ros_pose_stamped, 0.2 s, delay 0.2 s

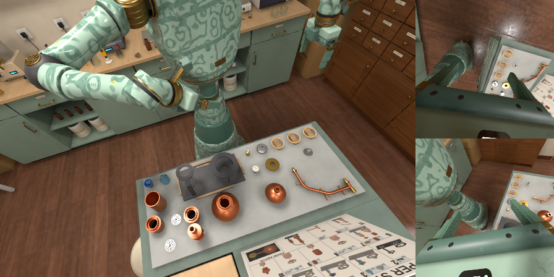R 333 -224 397, -14 73 -67, 98 18 0, 110. L 405 246 332, 1 0 -100, 95 -32 1, 110. Base. Camera 718 -432 804, -50 25 -83, 61 79 -13
right_pose: {position: {x: 0.3331, y: -0.2239, z: 0.3974}, orientation: {x: -0.585, y: -0.703, z: -0.258, w: 0.313}}
right_gripper: {position: 0.1100}
left_pose: {position: {x: 0.4052, y: 0.2462, z: 0.3320}, orientation: {x: 0.813, y: 0.583, z: 0.004, w: 0.003}}
left_gripper: {position: 0.1100}
base: {forward: 0.0000, left: 0.0000, turn_left: 0.000}

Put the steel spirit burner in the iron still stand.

right_pose: {position: {x: 0.3331, y: -0.2240, z: 0.3560}, orientation: {x: -0.585, y: -0.702, z: -0.259, w: 0.313}}
left_pose: {position: {x: 0.4048, y: 0.2463, z: 0.2906}, orientation: {x: 0.813, y: 0.583, z: 0.004, w: 0.004}}
